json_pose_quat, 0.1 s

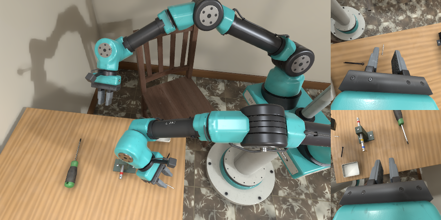R 856 -197 172, 29 62 -73, 91 -42 0, 18. L 703 122 77, -49 46 -74, 68 73 1, 34. Camera 789 299 824, -19 -51 -84, -96 27 5
{"right": {"position": [0.856, -0.197, 0.172], "rotation": [0.199, -0.784, -0.499, -0.312], "gripper": 0.018}, "left": {"position": [0.703, 0.122, 0.077], "rotation": [0.334, -0.339, -0.869, -0.137], "gripper": 0.034}}

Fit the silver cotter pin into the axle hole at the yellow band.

{"left": {"position": [0.704, 0.123, 0.076], "rotation": [0.333, -0.336, -0.870, -0.135]}}
